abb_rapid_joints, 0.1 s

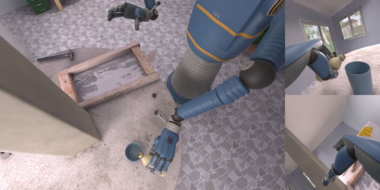R joints 91 62 35 126 -63 94 32, 618 -320 440, 76 63 17, 55 -76 34, 154, tips 26 -17 196, 37 167 199, 7 168 200, -22 168 194. L joints 93 20 23 72 19 62 -12, 940 455 162, 64 18 -75, -54 -60 -59, 58, tips 27 -31 198, 37 -114 200, 7 -115 200, -22 -111 193. Torso joints 402. Camera 975 443 1100, -22 -35 -91, -83 55 -1
T_ROB_R: MoveAbsJ [90.5,62.2,35.5,126.3,-63.2,93.7,32.2], vmax, fine, tool0;
T_ROB_R: g_MoveTo 153.6;
T_ROB_R: Set_thumb [26.4,-17.3,196.4];
T_ROB_R: Set_index [37.1,167.0,198.5];
T_ROB_R: Set_middle [7.0,167.8,199.6];
T_ROB_R: Set_ring [-22.0,168.4,193.7];
T_ROB_L: MoveAbsJ [93.0,19.6,22.5,72.2,19.2,62.5,-12.4], vmax, fine, tool0;
T_ROB_L: g_MoveTo 57.7;
T_ROB_L: Set_thumb [26.8,-31.2,197.8];
T_ROB_L: Set_index [36.9,-114.4,199.6];
T_ROB_L: Set_middle [6.6,-115.2,199.5];
T_ROB_L: Set_ring [-22.0,-111.5,193.3];
Set_torso [402.3];

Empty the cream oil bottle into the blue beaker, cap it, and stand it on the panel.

T_ROB_R: MoveAbsJ [90.6,62.2,35.4,126.3,-63.3,93.7,32.2], vmax, fine, tool0;
T_ROB_R: Set_thumb [26.3,-17.3,196.4];
T_ROB_L: MoveAbsJ [93.8,16.0,20.3,71.0,24.5,63.9,-21.7], vmax, fine, tool0;
T_ROB_L: g_MoveTo 43.2;
T_ROB_L: Set_thumb [27.0,-59.3,191.8];
T_ROB_L: Set_index [36.8,-98.3,196.4];
T_ROB_L: Set_middle [7.0,-107.0,197.5];
T_ROB_L: Set_ring [-21.7,-109.2,192.8];
